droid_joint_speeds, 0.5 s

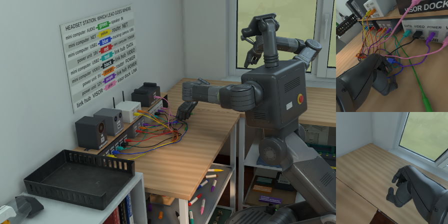R joints 128 81 -91 141 -109 102 -61, 398 -337 266, 35 21 -91, 52 -85 0, 6, tips 18 32 107, 18 63 107, 7 44 74, -10 40 66, -21 39 59. L joints 90 -6 -102 57 -118 104 -30, 579 6 12, 17 -2 -99, -13 -99 0, 7, tips 18 -31 107, 18 -62 108, 6 -44 75, -10 -40 66, -22 -40 59. Torso joints 192. Base. Camera -786 1531 907, 65 -66 -38, -73 -68 -6

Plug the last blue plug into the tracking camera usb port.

[0.00, 0.00, 0.00, 0.00, 0.00, 0.00, 0.00, 0.94, 0.000, 0.000, 0.000, 0.000, 0.000, 0.000, 0.000, 0.000, 0.000, 0.000, 0.000, 0.000, 0.000, 0.000, 0.000, -0.14, -0.02, 0.11, -0.10, -0.19, 0.01, -0.05, 0.93, 0.000, 0.000, 0.000, 0.000, 0.000, 0.000, 0.000, 0.000, 0.000, 0.000, 0.000, 0.000, 0.000, 0.000, 0.000, 0.000, 0.000, 0.000, 0.000]
